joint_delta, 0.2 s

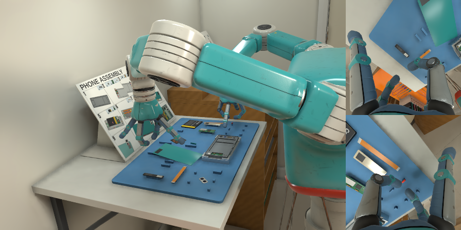R joints 92 70 -85 130 94 -79 -100, 358 -236 38, 0 -4 -100, -100 3 0, 14, tips 0 -14 111, 92 0 112, 0 14 111, -96 0 108. L joints 116 58 -104 98 -63 75 -37, 481 207 126, -1 0 -100, -2 -100 0, 26, tips 0 20 111, 94 0 110, 0 -20 111, -96 0 109. Torso joints 340. Base. Camera 83 892 480, 40 -85 -33, -91 -39 -9

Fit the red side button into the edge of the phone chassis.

R491497496500488505495501t500500500i504500496m500500500r499500500 L500500500500500500500499t500500500i502500498m500500500r501500500 B500500500
